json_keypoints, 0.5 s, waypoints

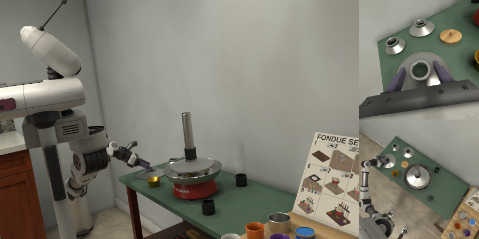R 585 536 53, 81 -10 -58, -13 -99 -1, 70. Base. Camera 124 -1309 652, 34 92 -19, 93 -36 -11
{"arm": {"points": [488.6, 547.7, 123.2, 591.3, 580.1, 53.7, 579.5, 491.1, 52.9]}, "base": [0.0, 0.0, 0.000]}

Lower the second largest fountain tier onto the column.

{"arm": {"points": [493.8, 545.6, 113.7, 594.4, 564.2, 44.2, 587.1, 504.7, 43.6]}}
